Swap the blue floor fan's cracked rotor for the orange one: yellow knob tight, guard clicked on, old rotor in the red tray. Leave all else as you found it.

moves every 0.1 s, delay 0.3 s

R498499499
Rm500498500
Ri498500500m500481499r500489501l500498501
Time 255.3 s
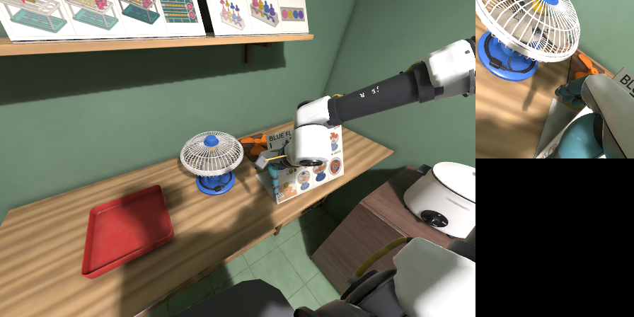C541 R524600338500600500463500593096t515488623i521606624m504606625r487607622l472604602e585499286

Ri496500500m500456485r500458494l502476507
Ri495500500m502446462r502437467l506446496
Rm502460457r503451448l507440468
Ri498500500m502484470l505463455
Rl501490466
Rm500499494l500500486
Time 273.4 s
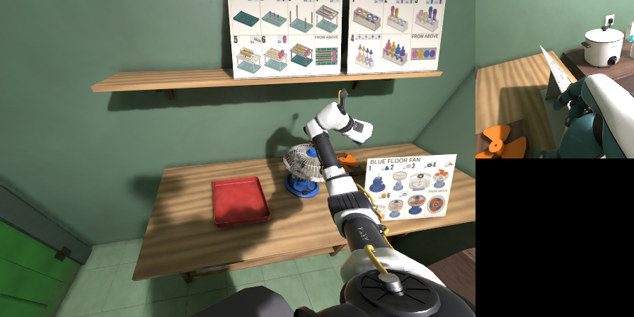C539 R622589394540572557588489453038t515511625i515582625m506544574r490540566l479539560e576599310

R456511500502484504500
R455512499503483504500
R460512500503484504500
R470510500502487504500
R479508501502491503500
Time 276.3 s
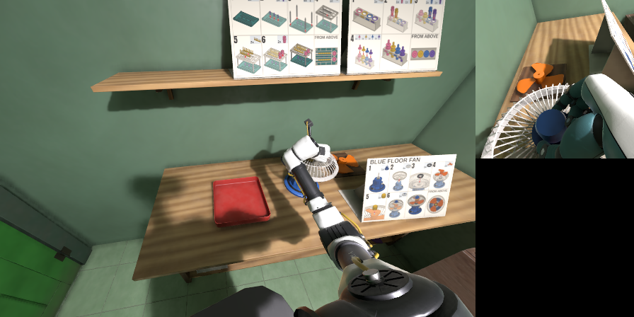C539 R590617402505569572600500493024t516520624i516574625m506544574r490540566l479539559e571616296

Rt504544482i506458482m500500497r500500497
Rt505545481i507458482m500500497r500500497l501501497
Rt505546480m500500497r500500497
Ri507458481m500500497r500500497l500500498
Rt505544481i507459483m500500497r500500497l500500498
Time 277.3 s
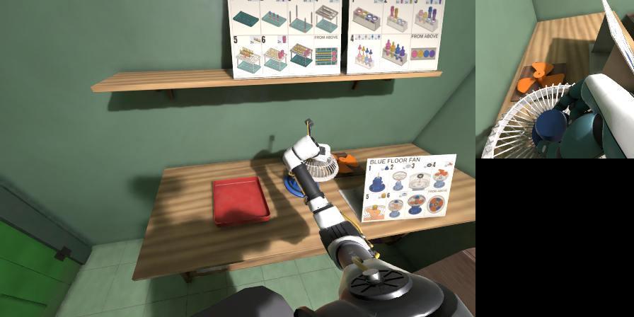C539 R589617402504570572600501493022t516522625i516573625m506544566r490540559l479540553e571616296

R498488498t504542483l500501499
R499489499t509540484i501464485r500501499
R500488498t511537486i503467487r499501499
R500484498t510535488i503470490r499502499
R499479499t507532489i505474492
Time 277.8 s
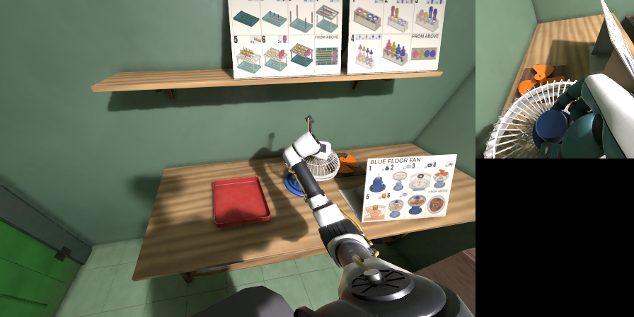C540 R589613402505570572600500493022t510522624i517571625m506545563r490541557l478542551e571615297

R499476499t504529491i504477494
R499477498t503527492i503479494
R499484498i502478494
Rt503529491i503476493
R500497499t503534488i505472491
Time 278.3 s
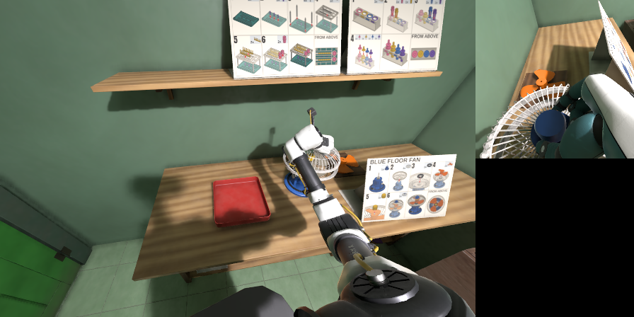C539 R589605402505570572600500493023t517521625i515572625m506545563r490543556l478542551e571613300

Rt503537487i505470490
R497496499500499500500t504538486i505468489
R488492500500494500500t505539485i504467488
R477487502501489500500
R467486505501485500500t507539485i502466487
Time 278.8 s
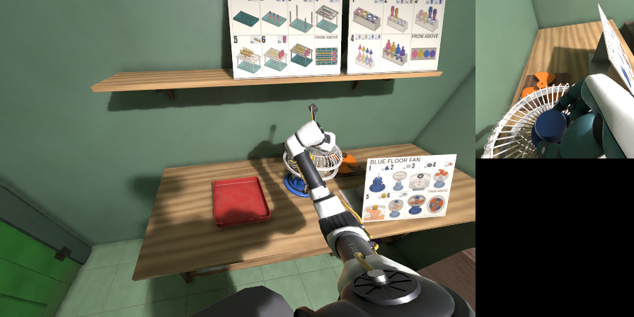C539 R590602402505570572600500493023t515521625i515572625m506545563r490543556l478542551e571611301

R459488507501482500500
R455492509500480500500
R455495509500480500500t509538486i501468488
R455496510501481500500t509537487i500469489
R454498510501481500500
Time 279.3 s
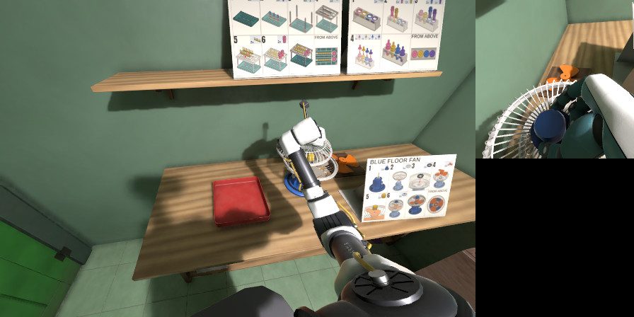C539 R574598405488569571599500517022t513521625i519571625m506545563r490543556l478542551e567613303

R453501509501481500500t512536485i496468486
R452503508501480500500t509534487i502471489
R451505506501481500500t505530490i504475492
R451507505501481500500t501528491i504478493
R449509503501480500500t500526492i504479494
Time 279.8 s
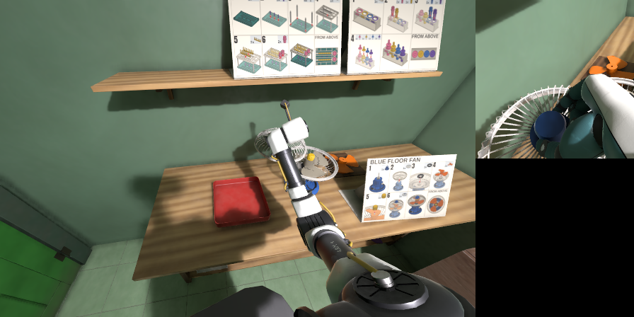C539 R550598411465569563587499549020t519523624i514570625m506545563r490543556l478542551e556615305

R449510502501480500500t499525492i503480494
R448511499501481500500t500526492i503478493
R447512497501481500500t501529491i504475492
R448513494501481500500t501531489i505472491
R448514492500482500500t501532488i505471490
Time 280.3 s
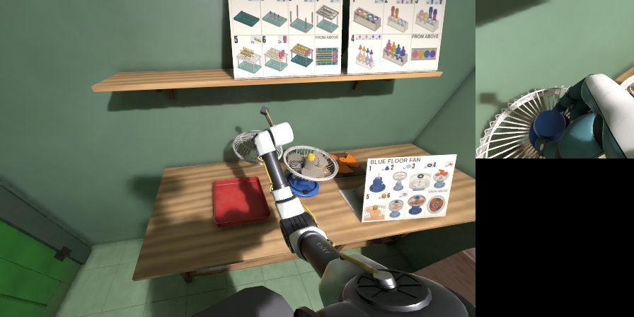C539 R523603413445568548565498576020t519523624i514571625m506545563r490543556l478542551e544617305

R448515489500482500500i504470489
R448515488501482500500t502533488
R449516486501482500500t503534487i503468488
R449516485500482500500
R450516484500483500500t504533488i506470489
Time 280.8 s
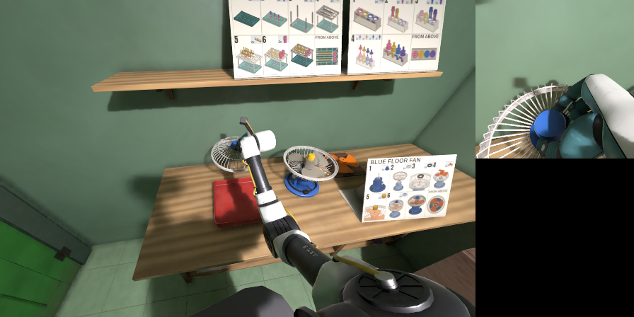C539 R496612409433568528536498593019t517524624i516571625m506545563r490543556l478542551e531619302

R451517483501484500500t503531489i505471490
R451518481501484500500
R451519480500484500500
R453521480500485500500
R454523479501485501500
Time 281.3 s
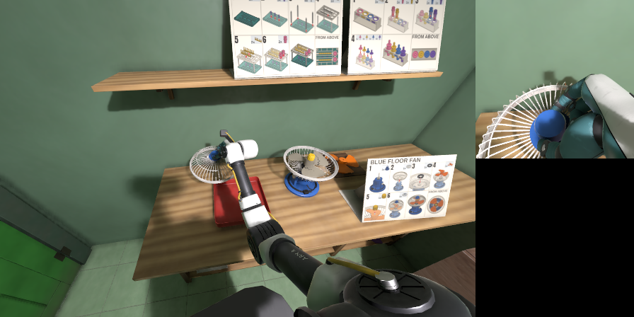C539 R469622401427569507506497600020t516523624i516571625m506545563r490543556l478542551e519619299

R455525479501485501500t503530490i505472491
R457527480501486500500i505473491
R462533482500487499500t503529490
R467539484500487500500
R478539488500489500500t503530489i503471490
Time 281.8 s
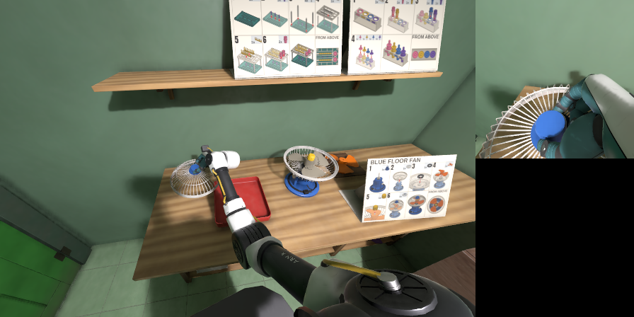C539 R445635390428568487479496598020t516523624i515571625m506545563r490543556l478542551e509618296

R488535493501492500500t503532488i503470489
R496528497501496500500
R499523498
R500516499
R500512499t503531489i505471490
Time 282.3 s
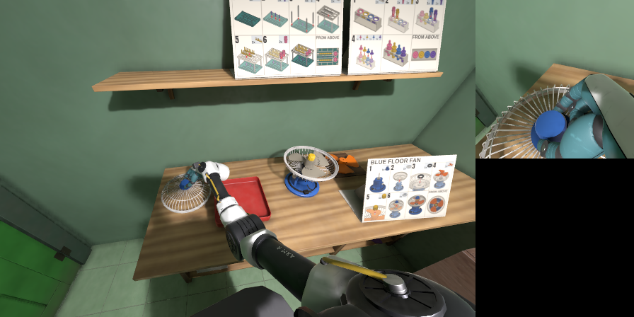C539 R433654384432569474460496592020t516523624i514571625m506545563r490543556l478542551e505612299

R500505499
Rt500530489i505472490
hold
hold
R500502498t499516496i502485497
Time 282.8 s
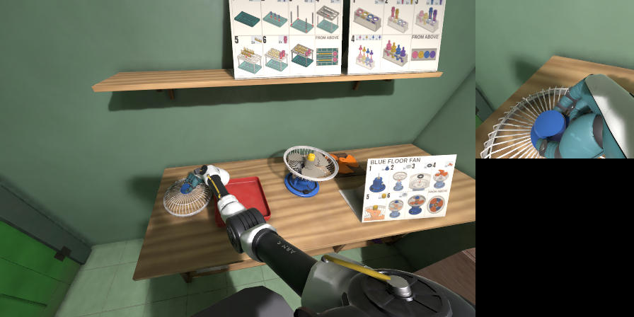C539 R433661384432568474460495592019t518523624i514571625m506545563r490543556l478542551e505609303

Rt499500500i499500500
Rt500498500i500502500
Rt500496500i500504500
Rt499492500i500507500m500499503r500499502l500499501
Rt497492500i500508500m500499506r501496504l500500503
Rt495493500i500508500m500500506r500499505l500499503
Rt495496500i500501500m500500506r500499503l501498506
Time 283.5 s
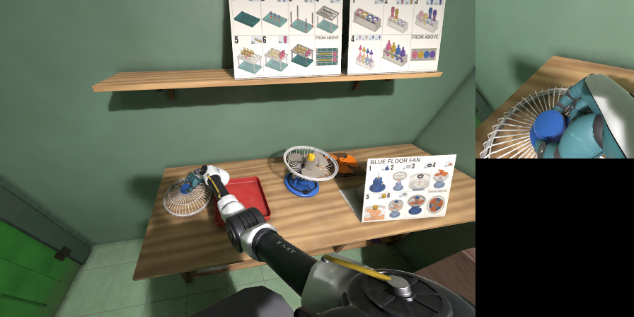C539 R433661384432568474460495592023t519521624i515573625m506545563r490543556l478542551e505609303

R501496497t494488500i500504500m500500506r500501505
R501488497t493487500l500500503
R503480499t495489499l500500502
R506473502t500499500r500500502
R509474503t502504500
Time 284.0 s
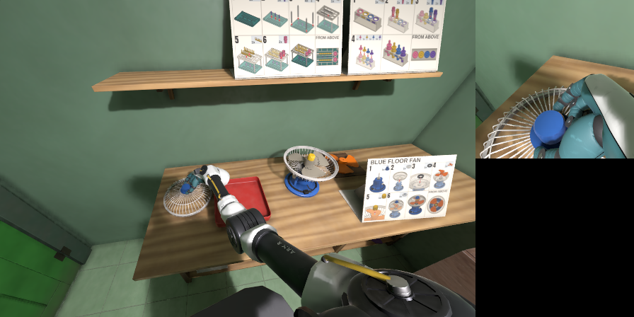C539 R433660384432569474460496592038t515510624i515582625m506544573r490541563l478539558e505610302

R509476503t502505500r500499501
R506483502t502504500r500499501
R503491500
R500497499
hold
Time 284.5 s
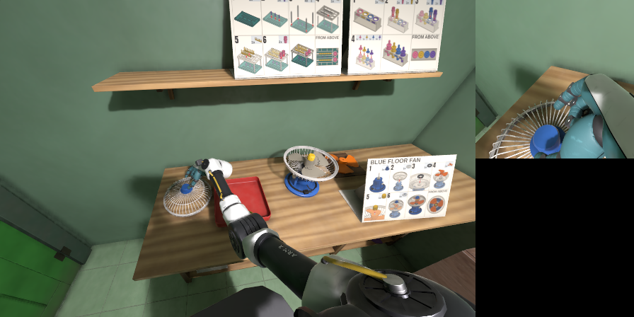C539 R437649386432569474460495592041t514508624i515584625m506544574r490541566l478539559e507613300

hold
Rt500499500i501501500m500500501
Rt500495501i502507501m499501512
Rt500487501i505511501m499509532
Rt500482499i506517499m499538546
Rt500485498i506512499m501559536
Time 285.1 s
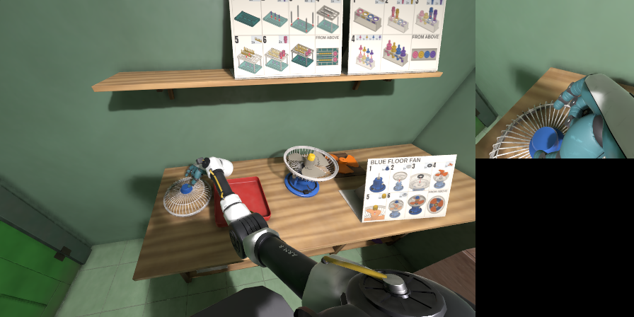C539 R437648386432569474460496592040t515509624i515585625m506544575r490540566l478539559e507613301

Rt500491498i504509499m501545516
Rm501527501
hold
Rm500505500
hold
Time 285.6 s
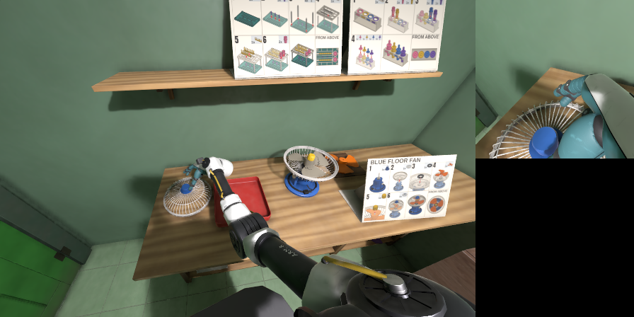C539 R437648386432569474460496592096t515489623i523605624m506599626r490540566l478539559e507613301

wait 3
R501497500500501499500t500502501i500499500m500499500
R509491505499504497500t500517501i500488500m500488500
R519485511498508494500
R531482517498511491500t500512501i501492499m500488500
R538481520498514489500t500505500i501491499m500488500
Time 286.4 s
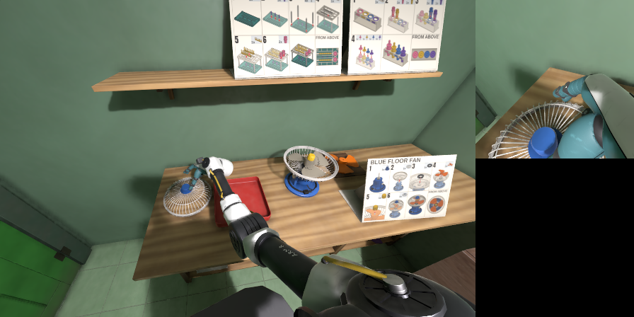C539 R438648386432569474461496592096t515489623i523601626m506605625r490540566l478539559e507613301

R543481521497516489500t500502498i500488500m500488500
R543482520497516489500i500488500m500488500
R544482518498516489500t500509499i500495500m500495500
R545481517498517489500t500506500i500499500
R545481514498517490500t501512500i499494500m500494499r500500499
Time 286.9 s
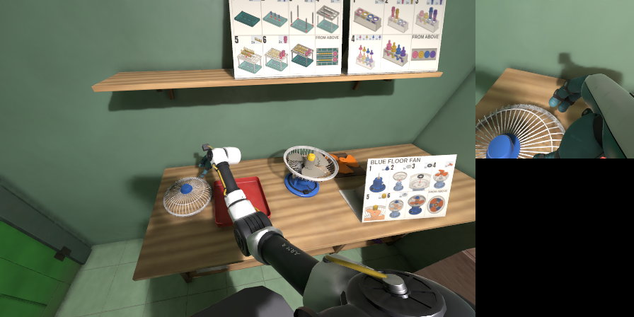C539 R456640396440579486484505599062t515506625i524582625m506583625r490540566l478539559e510613302

R546481513498517491500t500504500i500499500m500498500r499500500
R546483511498517491500t501512499i500494499m500494499r500500499l501500500
R547482509498518491500t499500500i500502500m500501500r500500501
R546482507498518492500t500498500
R547482506498518492500
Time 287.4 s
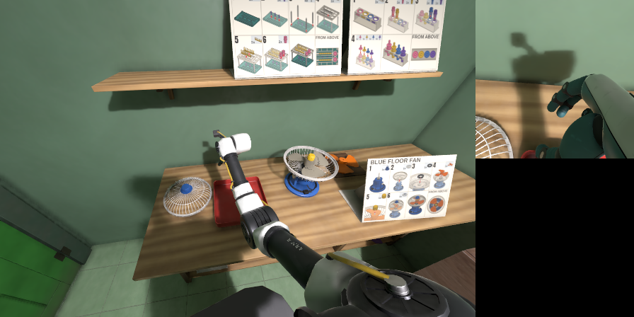C539 R480631406452588499515510598045t515517624i523576625m506576625r490540566l478539559e515611306

R546483504498518493500
R547483502498518493500
R546483501498518494500
R547483500498519494500
R547485498498519494500
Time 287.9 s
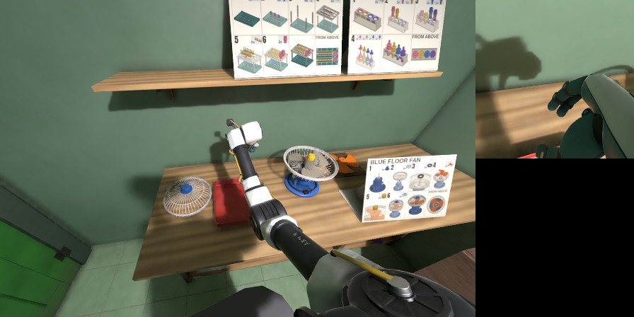C539 R505623410466593509547509588046t515516624i523577625m506577625r490540566l479539559e521609310

R546486497497518494500
R547486496497519495500
R547486495497519496500
R546488494497519496500
R545489494496519496500
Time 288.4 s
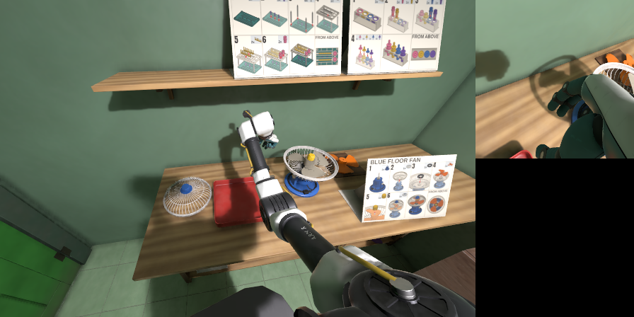C539 R531616410479597514574506567046t515516624i523577625m506577625r490540566l479539559e528606314

R545490493496519496500
R545491492496519496500
R545493492496519497500
R545495492495519498500
R545497493495519498500
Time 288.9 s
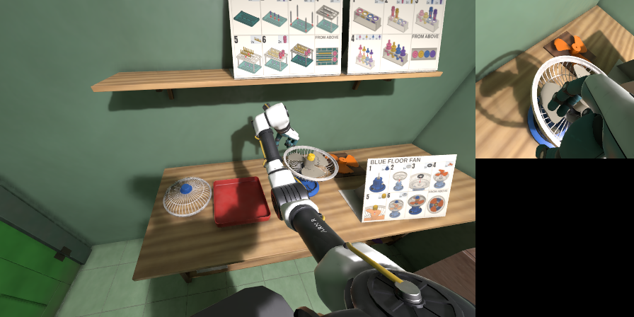C540 R555612408490599513593504537046t515516624i523577625m506577625r490540566l479539559e537600319

R544499493495518497500
R540502493495517498500
R533504494495514498500
R523504495497510499500
R513504496498507499500
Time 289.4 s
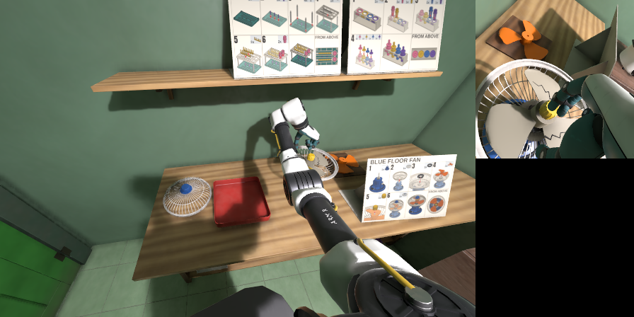C540 R579611404498600506600502504046t515516624i523577625m506577625r490540566l479539559e545590324

R509507498498506499500
R508509498498506499500
R505506498499504500500
R502501497500502500500
hold
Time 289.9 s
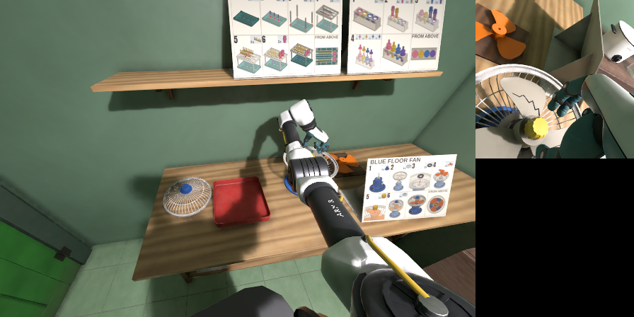C540 R589615403500600501599500488046t515516624i523577625m506577625r490540566l479539559e547581327

R499498497
hold
hold
hold
hold
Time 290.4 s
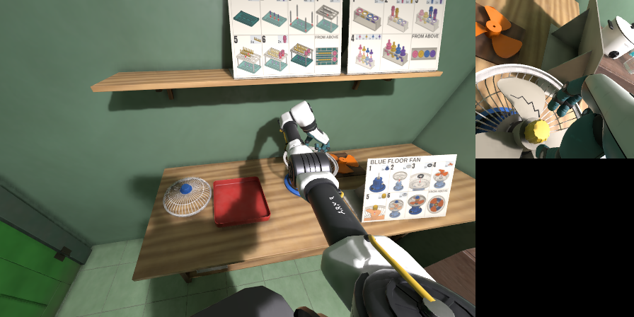C540 R590617403500600500599500485046t515516624i523577625m506577625r490540566l479539559e547577328

R499498496
R499498495
hold
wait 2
R500506499
R501515500t500505500i500495500m500496500
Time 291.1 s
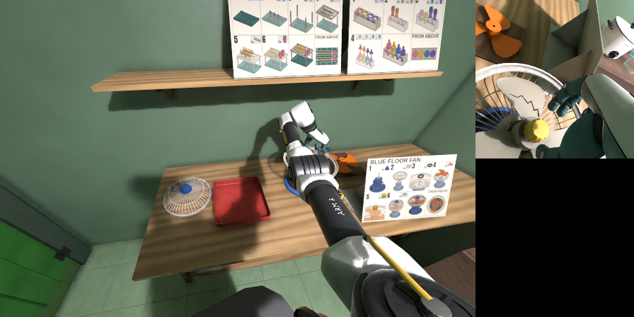C540 R590617403500600500599500485046t515516624i523577625m506577625r490540566l479539559e547579328

R500519500
R500516499t500505500i500495500m500496500
R499509497t500504500i500498500r500500499
Rt501514498i500494499m500494499r500500497l500500498
Rt500503500i500498500m500498500r500500499l500499500
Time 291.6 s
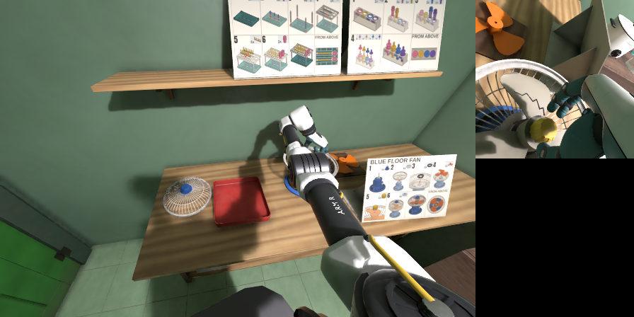C540 R591622404500600500599500485039t515520624i523573625m506574625r490540566l479539559e546577328

R500497497t501511498i500494499m500494499r500500498l500500499
Rt502524492i499488497m500490496r500500497l500501498
Rt504539482i498481493m500483492l501500497
Rt505539481i498481493m499484493r500500497l501501498
Rt506541480i497479493m499481493r500500497l501501498
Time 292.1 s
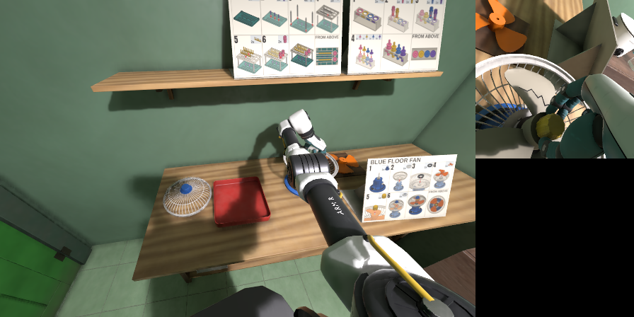C540 R591625404500600500599500485028t515526624i523568625m506569624r490540565l479539558e546578328

Rl500500498
Rt506539481r500501497l500500498
Rt505537483i497482493m500484493l500500498
Rt505533486i497484495m500486494r500501498l500501498
R501497497500499500500t504529489i498487496m500489496r500501498l500501498
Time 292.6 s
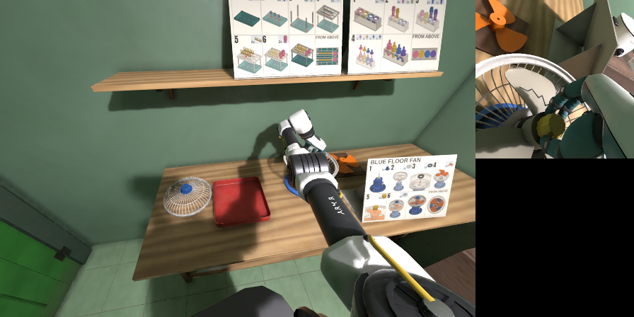C540 R591625404500600500599500485023t515528624i524566625m505566624r490540560l479540554e546577328

R501497497500494500500t504527490
R501497497500487500500t504526491i498488496m500490496r499501499l500501499
R501497497500483499500t503524491m501491496r499501499
R501497497500483499500t501524492i498489497m501492497r500502499
R501497498500483500500
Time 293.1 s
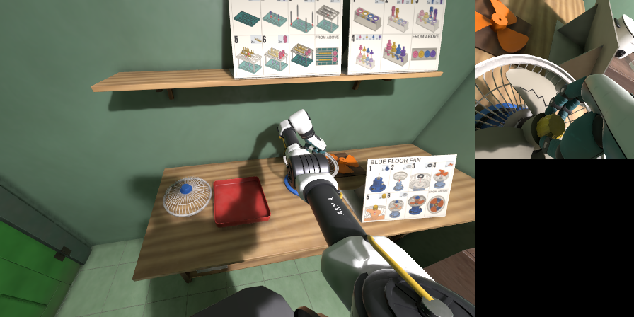C540 R591625404499600500599501489023t515527624i524566625m505566624r490541557l478541551e547580327

R501497498501482500500t497527490i499486496m500491497
R500497499501476500500t496528490
R500497499500464500500t494528490
R500497500500453500500t492528489
R500498499501446500500t491527490
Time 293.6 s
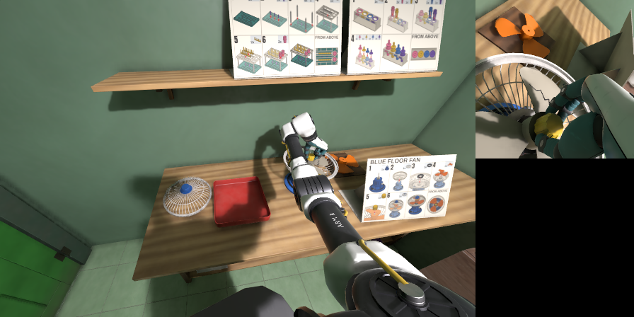C539 R591625403500600500598500518023t522527624i523566625m506564624r490543556l478542551e553595321

R500497499501443500500
R501497498500442500500t498526491i498487496m500490496
R501497498500444500500
R501497498500448500500t500524492
R501497498500453501500
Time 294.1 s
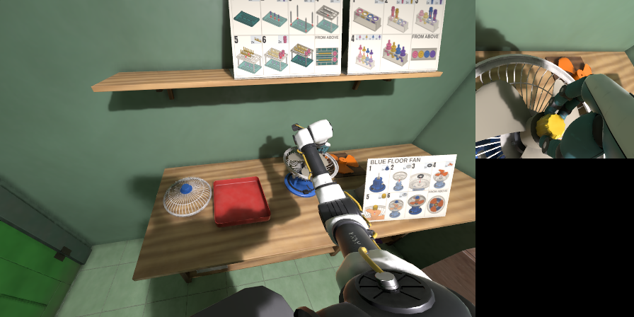C539 R591625404500600500555500583023t515528624i524566625m506566625r490543556l478542551e573604307

R501497498501457501500t500523492i497488496m500490496
R501497498501461500500
R501497498501464500500t501524492
R500497498500469500500t501527490i498486495m500488495
R500497498500480500500t501528490i498485495
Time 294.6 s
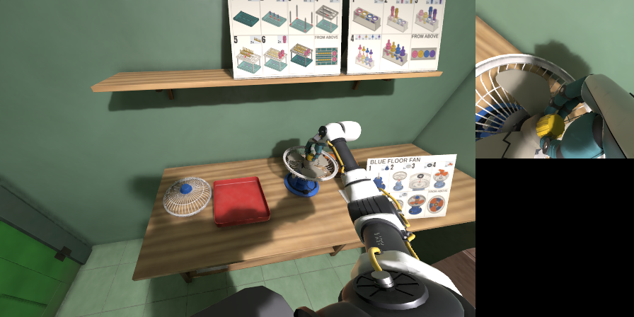C539 R590625404500600500471500596023t514528624i524566625m506566625r490543556l478542551e587595304

Rt500519494i499490497m500492497
Rt500504499i499498500m500498500
R500497498501504499500t500498500i499502500m500502500
R501498498500517499500t500496500i499504500m500503500
R500498498500529500500t500496500i500504500m500504500
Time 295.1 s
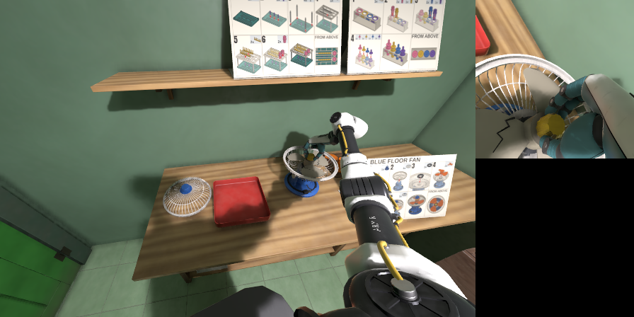C540 R591625404500600500434500575024t515528624i524566625m506566624r490543556l478542551e580586313

R499498497500534500500
R498497497501537500500t500497500i500501500m500501500r500499501l500500501
R497498498501541500500r500498504l500498503
R497498499500545500500m500501500l500498503
R498499499500550501500r500499503l501498505
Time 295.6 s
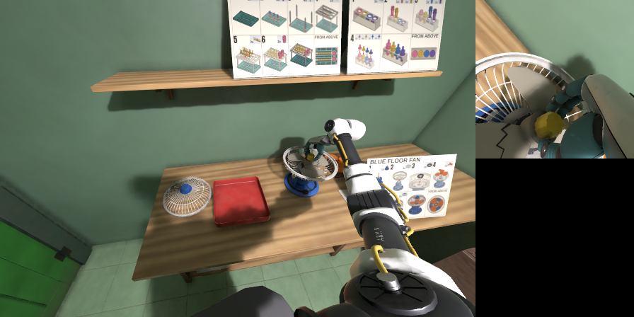C539 R591625404500600500463501593033t515523624i524571625m506571625r490543556l478542551e586593305

R499499500500554500500r500500502
R499499499500557500500r500500502l501499504
R498499499499556500500r500500502l500500502
R498498499499553500500r500500502l500500502
R497498499499549499500r500500502
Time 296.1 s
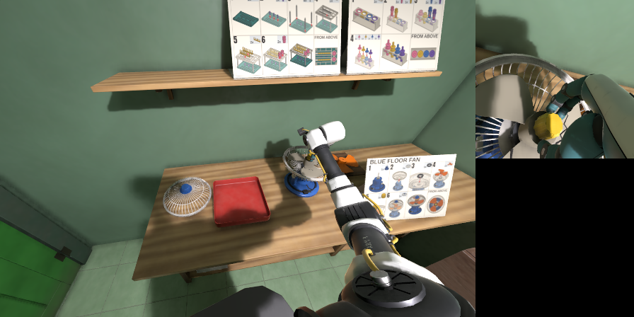C539 R591625404500600500544500590036t515521624i524572625m506572625r490541560l479539556e577603305

R498498498499538499500r500500502
R498498497499526499500r499500502
R499498497499520500500
R499498497500518500500r500499501
R499498498500518500500r500499501
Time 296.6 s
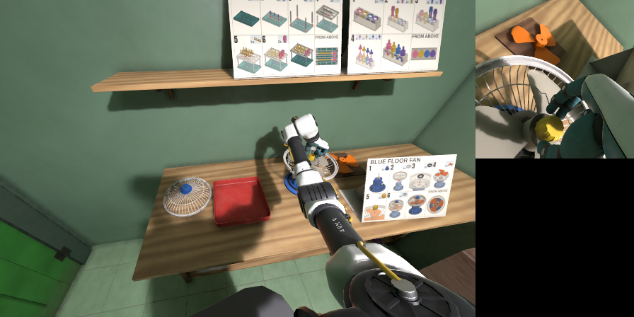C540 R591625404500600501597500524036t515521624i524572625m506572625r490541564l478539559e555596319

R499498498500518500500t500502500i500497500m500497500
R498497498500512500500t500509500i500495500m500496500r500500501
R498498497500506500500i500495500m500496500
Rt500498500i500495500m500496500
Ri500496500m500496500
